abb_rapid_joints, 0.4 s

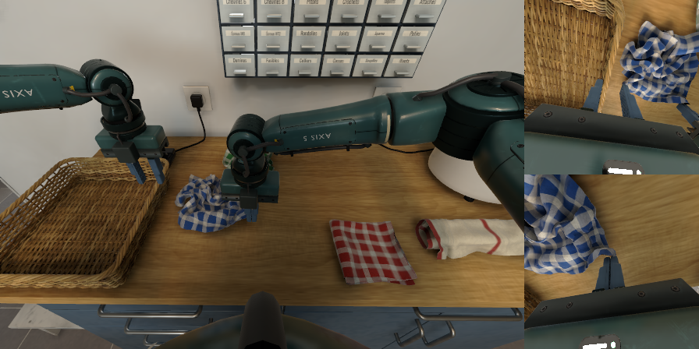R joints 97 9 -106 92 -83 75 -96, 426 24 951, 0 0 -100, -6 -100 -1, 0. L joints 113 48 -117 98 -76 79 -134, 478 251 1021, 0 0 -100, 1 -100 0, 32. Torso joints 424. Base. Head 0 42. Camera 113 1 1359, 74 0 -67, 0 -100 0
T_ROB_R: MoveAbsJ [97.0,9.5,-105.5,91.7,-83.4,75.2,-95.9], vmax, fine, tool0;
T_ROB_R: g_MoveTo 0.3;
T_ROB_L: MoveAbsJ [113.5,48.1,-116.5,98.5,-76.0,79.4,-134.2], vmax, fine, tool0;
T_ROB_L: g_MoveTo 32.0;
Set_torso [424.1];
Set_base [0.0,0.0,0.0];
Set_head [0.1,42.0];

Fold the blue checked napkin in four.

T_ROB_R: MoveAbsJ [98.9,16.1,-107.2,97.6,-83.4,74.0,-99.3], vmax, fine, tool0;
T_ROB_R: g_MoveTo 0.0;
T_ROB_L: MoveAbsJ [113.5,47.9,-116.7,102.8,-76.7,78.2,-129.8], vmax, fine, tool0;
Set_base [0.0,0.1,0.0];
